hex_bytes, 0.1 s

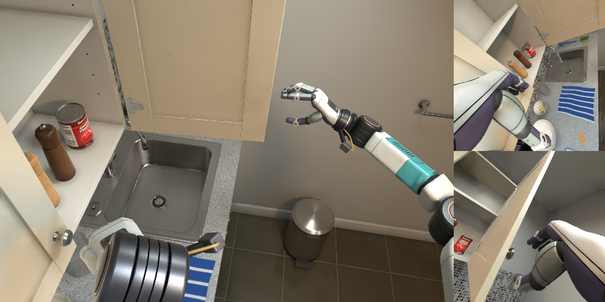R 194 690 779, -91 35 22, -29 -92 28, 64, tips 15 8 122, 21 87 123, 4 87 123, -13 88 120, -28 88 105. L -118 529 235, 0 100 0, 59 0 -81, 93, tips 15 10 122, 21 -103 119, 4 -105 123, -13 -106 119, -28 -101 98. Camera 2221, 2 75 66, 100 -3 0

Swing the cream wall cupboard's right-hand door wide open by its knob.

85C7AE7538008008004FB800800800800800800800800800800800800800800800800800800800800800000800800800800800800800800800800800800800800800
